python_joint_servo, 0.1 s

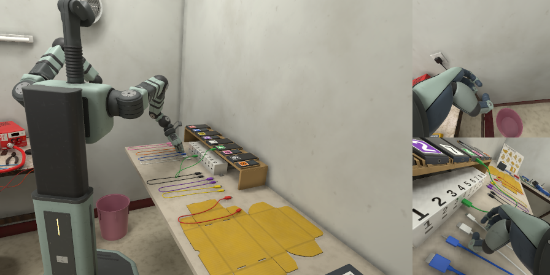R joints 105 12 16 84 66 -28 124, 432 -390 37, 17 -33 -93, -88 -48 1, 15, tips 14 20 91, 14 59 91, 5 36 62, -8 34 56. L joints 135 -3 25 104 41 9 71, 596 134 201, 41 -29 -87, -58 -82 0, 11, tips 15 -23 90, 14 -56 91, 6 -36 62, -8 -34 55. Torso joints 748. Base. Camera -1002 -581 647, 94 4 -33, 7 -99 8
right.servo_j([1.836, 0.215, 0.285, 1.470, 1.159, -0.492, 2.161])
right.gripper.move(0.015)
right.move_thumb(0.014, 0.020, 0.091)
right.move_index(0.014, 0.059, 0.091)
right.move_middle(0.005, 0.036, 0.062)
right.move_ring(-0.008, 0.034, 0.056)
left.servo_j([2.361, -0.058, 0.437, 1.821, 0.712, 0.160, 1.243])
left.gripper.move(0.011)
left.move_thumb(0.015, -0.023, 0.090)
left.move_index(0.014, -0.056, 0.091)
left.move_middle(0.006, -0.036, 0.062)
left.move_ring(-0.008, -0.034, 0.055)
torso.move(0.748)
base.move(0.000, 0.000, 0.000)

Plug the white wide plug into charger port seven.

right.servo_j([1.790, 0.212, 0.285, 1.436, 1.141, -0.480, 2.173])
right.move_thumb(0.015, 0.021, 0.091)
left.move_thumb(0.015, -0.022, 0.090)
left.move_index(0.015, -0.056, 0.091)
left.move_ring(-0.008, -0.033, 0.055)
